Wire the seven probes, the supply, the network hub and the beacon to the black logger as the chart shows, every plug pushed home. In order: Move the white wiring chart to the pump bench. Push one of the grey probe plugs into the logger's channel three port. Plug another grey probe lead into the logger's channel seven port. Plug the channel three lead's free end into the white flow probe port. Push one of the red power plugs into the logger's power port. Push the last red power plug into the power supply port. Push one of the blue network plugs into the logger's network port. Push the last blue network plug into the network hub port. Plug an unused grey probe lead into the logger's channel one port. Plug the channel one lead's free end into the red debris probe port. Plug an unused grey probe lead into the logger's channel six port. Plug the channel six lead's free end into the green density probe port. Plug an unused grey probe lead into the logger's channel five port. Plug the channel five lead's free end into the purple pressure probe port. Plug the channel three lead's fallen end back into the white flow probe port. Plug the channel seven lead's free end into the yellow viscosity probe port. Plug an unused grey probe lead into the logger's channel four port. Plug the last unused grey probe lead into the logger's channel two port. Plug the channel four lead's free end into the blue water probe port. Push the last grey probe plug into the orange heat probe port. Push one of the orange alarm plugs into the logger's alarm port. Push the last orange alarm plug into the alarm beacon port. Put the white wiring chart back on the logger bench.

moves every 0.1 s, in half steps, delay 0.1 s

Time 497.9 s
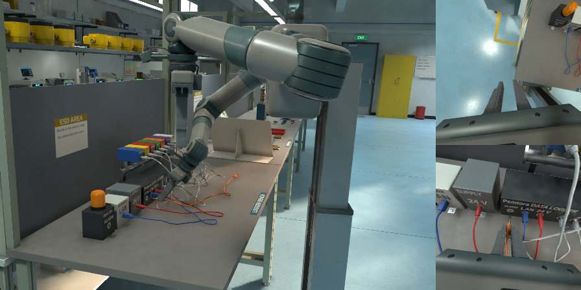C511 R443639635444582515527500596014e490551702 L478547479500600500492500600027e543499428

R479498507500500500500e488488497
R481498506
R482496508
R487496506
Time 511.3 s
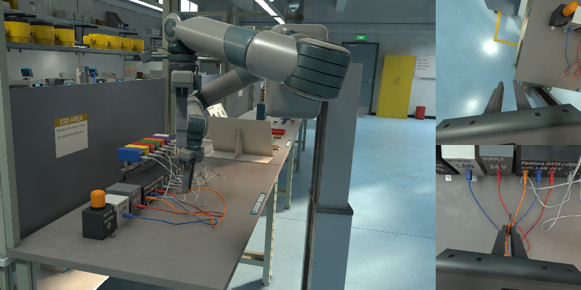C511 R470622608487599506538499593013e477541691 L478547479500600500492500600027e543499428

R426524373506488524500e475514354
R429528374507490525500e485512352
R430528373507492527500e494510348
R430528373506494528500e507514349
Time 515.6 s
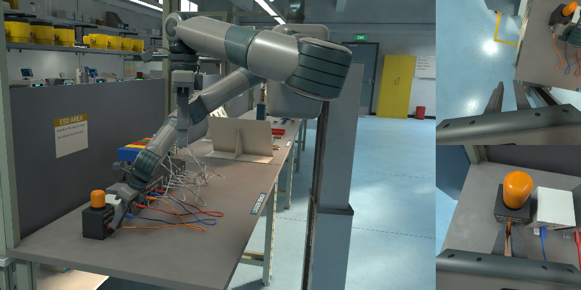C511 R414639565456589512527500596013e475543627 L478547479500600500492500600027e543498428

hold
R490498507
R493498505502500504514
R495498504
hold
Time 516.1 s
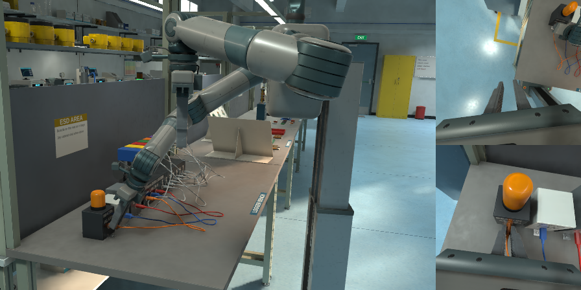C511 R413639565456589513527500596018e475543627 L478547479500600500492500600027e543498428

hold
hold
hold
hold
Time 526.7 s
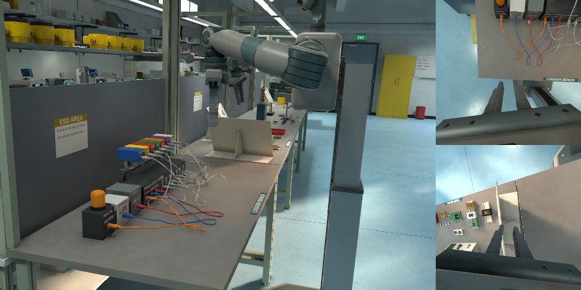C511 R536557843520594528447535423027e608490825 L496547559500600500508500600027e553499498

R499510513503494498506
R491522527507486496517
R481542545512474493500
R476556560516466492506
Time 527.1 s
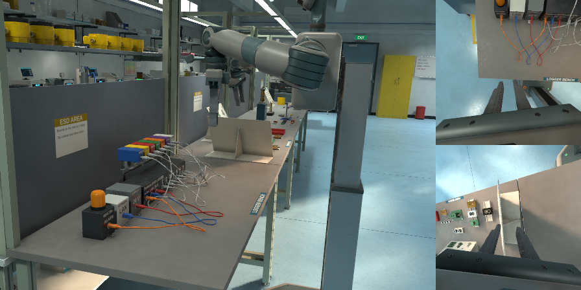C511 R535558845520593531450536422044e607490825 L497547559500600500508500600027e553499498

R480566565519466493500
R486568561516470495500
R496558545511482498500
R501544532504490500500
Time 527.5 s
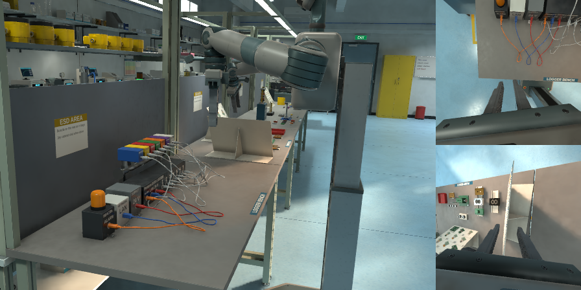C511 R531570856518589543468546417050e603493825 L496547559500600500508500600027e553499498

R503524517
hold
R503500501501500502500
R503498498
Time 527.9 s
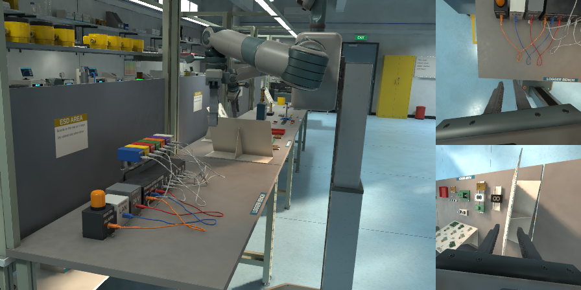C511 R531576860516588545472548417050e603495825 L496547559500600500508500600027e553499498

hold
R504500500
R506514506
R510530512500502500495
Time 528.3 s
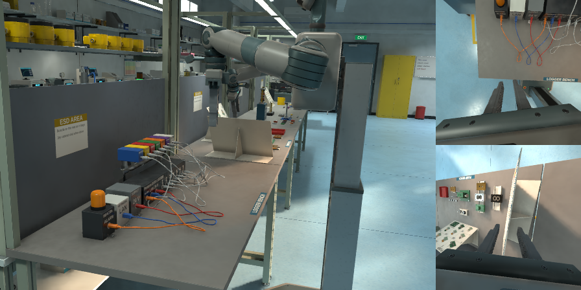C511 R531576860516588546471548417050e603495825 L496547559500600500508500600027e553499498

R513546518
R514552522500502500492
R515552524
R513550525501500502494
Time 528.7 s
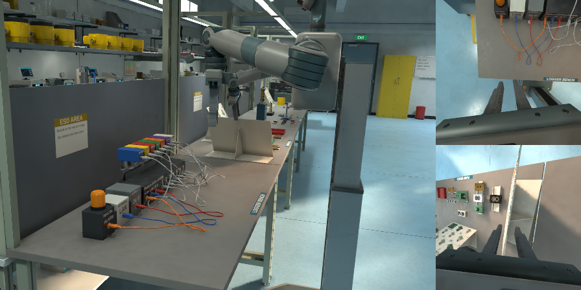C511 R533583863517588545471548417037e603497825 L496547559500600500508500600027e553499498

R512544523
R508538521
R505524511500500500500
hold
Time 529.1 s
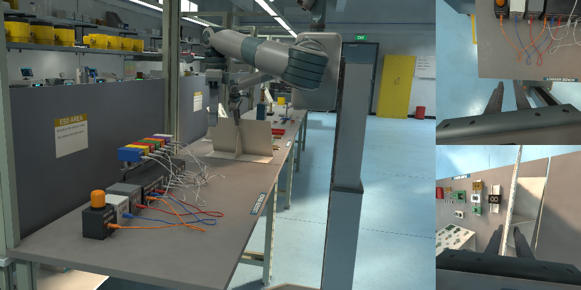C511 R535592868516588546470548418031e602500824 L496547559500600500508500600027e553499498

R502500499
hold
R503498498500500500470
hold
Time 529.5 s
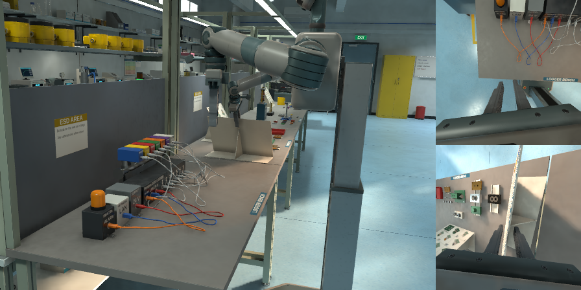C511 R535593868517588545470548418031e601501824 L496547559500600500508500600027e553499498

R502498499
hold
hold
hold
R502482499
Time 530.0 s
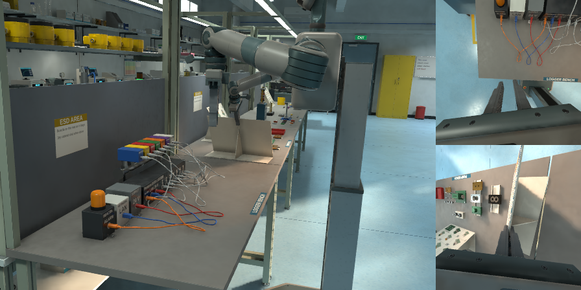C511 R535593868517587546470549418003e601501824 L496547559500600500508500600027e553499498

R506464498
R518444495
R532436487501502502500
R545444459503510501500
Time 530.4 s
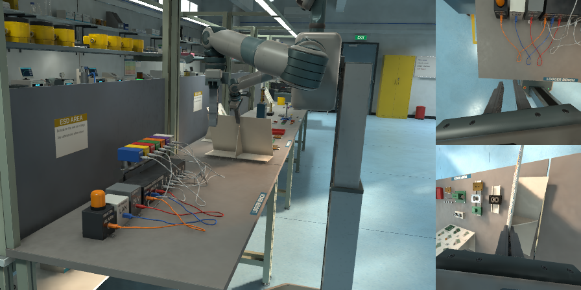C511 R536589868517588545470548417003e604499825 L496547559500600500508500600027e553499498

R552460429502522499500e530480502
R546478397502536499500
R538488377500546500500
R532496364500552500500
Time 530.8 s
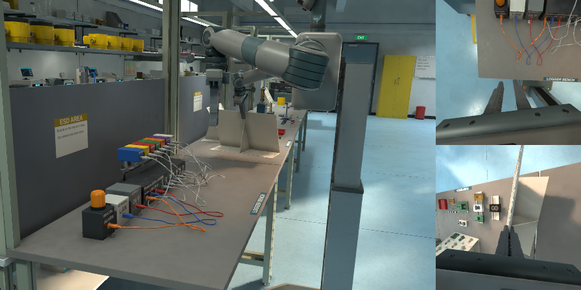C511 R544581858521588543460548422003e610495825 L497547559500600500508500600027e553499498

R530498360500554500500
R533498358499554498500
R532498356499552498500
R532496356499552498500
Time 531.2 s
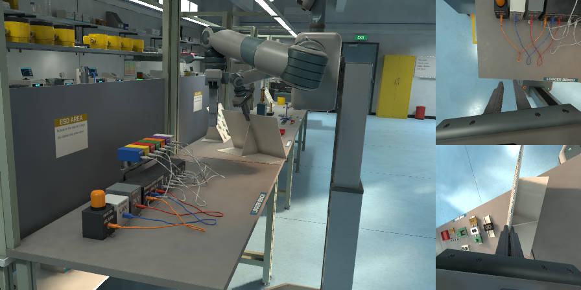C511 R550581833534588534437548439003e607497825 L496547559500600500508500600027e553499498

R530498358502552499500
R529498356502554499500e460506497
R528498357499554498500
R529498356499554498500
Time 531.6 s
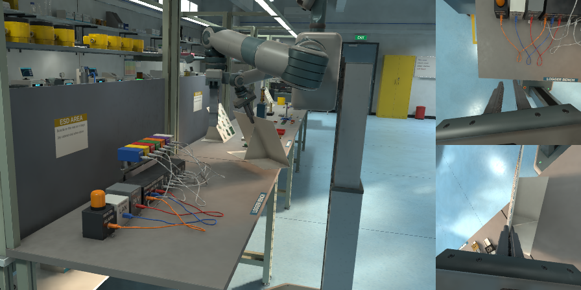C511 R555581808543588521420548463003e602499825 L496547559500600500508500600027e553499498

R528498357499552498500
R523498357499550498500
R518498356499546498500
R510498359499542498500
